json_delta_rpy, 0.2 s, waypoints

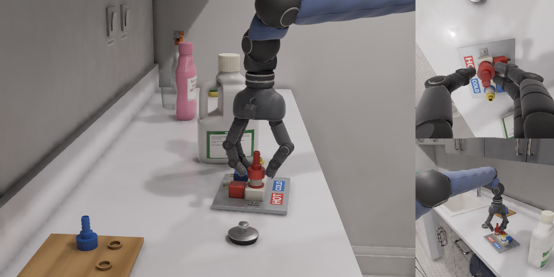R 748 -329 85, 0 0 -100, 100 -8 0, 37, tips 0 -30 176, 15 30 178, -15 29 178. Base. Camera 507 693 469, 31 -90 -29, -94 -33 0

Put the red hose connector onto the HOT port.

{"arm": {"position": {"x": 0.0, "y": -0.4, "z": 0.4}, "rotation": {"roll": 0.1, "pitch": 0.0, "yaw": 24.0}, "grip": 0.27, "thumb": {"thumb_x": 0.0, "thumb_y": -2.2, "thumb_z": 0.0}, "index": {"index_x": 0.0, "index_y": 1.5, "index_z": 0.0}, "middle": {"middle_x": 0.0, "middle_y": 3.0, "middle_z": 0.0}}, "base": {"forward": 0.0, "left": -0.1, "turn_left": 0.0}}
